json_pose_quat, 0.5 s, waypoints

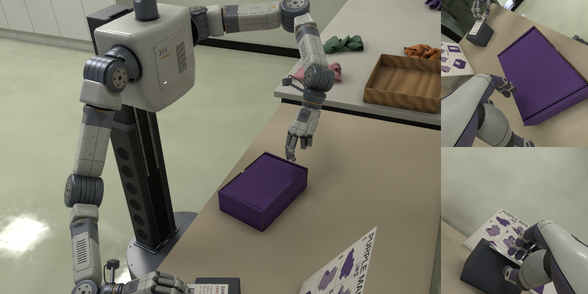R 500 -516 75, 75 43 -50, 43 25 87, 18, tips 15 31 124, 21 63 125, 4 64 125, -13 63 122, -27 65 110. L 539 67 157, 1 14 -99, 9 99 14, 85, tips 15 3 125, 24 -97 125, 7 -97 125, -10 -40 66, -22 -39 59. Base. Camera 984 -989 964, -47 67 -57, 84 54 -7
{"right": {"position": [0.500, -0.516, 0.075], "rotation": [0.253, 0.437, 0.748, 0.432], "gripper": 0.018, "thumb": [0.015, 0.031, 0.124], "index": [0.021, 0.063, 0.125], "middle": [0.004, 0.064, 0.125], "ring": [-0.013, 0.063, 0.122], "little": [-0.027, 0.065, 0.110]}, "left": {"position": [0.539, 0.067, 0.157], "rotation": [0.004, 0.045, 0.997, 0.068], "gripper": 0.085, "thumb": [0.015, 0.003, 0.125], "index": [0.024, -0.097, 0.125], "middle": [0.007, -0.097, 0.125], "ring": [-0.010, -0.040, 0.066], "little": [-0.022, -0.039, 0.059]}, "base": [0.000, 0.000, 0.000]}

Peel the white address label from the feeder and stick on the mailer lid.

{"right": {"position": [0.504, -0.513, 0.074], "rotation": [0.253, 0.437, 0.747, 0.432], "gripper": 0.010, "thumb": [0.015, 0.034, 0.124], "index": [0.021, 0.058, 0.125], "middle": [0.004, 0.059, 0.125], "ring": [-0.013, 0.058, 0.122], "little": [-0.027, 0.059, 0.110]}, "left": {"position": [0.540, 0.068, 0.157], "little": [-0.021, -0.039, 0.060]}}
